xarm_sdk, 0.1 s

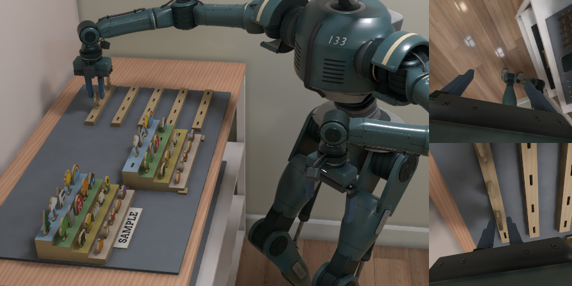R 428 -648 72, -1 0 -100, -66 75 0, 26. L 369 282 130, 0 0 -100, 0 -100 0, 110. Base. Camera 1393 1149 1129, -53 -66 -53, -77 64 -2
right.set_servo_cartesian([428.4, -648.5, 71.9, 179.8, -0.2, -138.4])
right.set_gripper_position(198)
left.set_servo_cartesian([368.8, 282.2, 130.2, 180.0, 0.0, 0.0])
left.set_gripper_position(850)
base.move(0.0, 0.0, 0.0)

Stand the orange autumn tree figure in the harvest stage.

right.set_servo_cartesian([428.5, -648.9, 51.1, 179.8, -0.1, -138.4])
right.set_gripper_position(121)
left.set_servo_cartesian([368.9, 282.3, 130.2, 180.0, 0.0, 0.1])
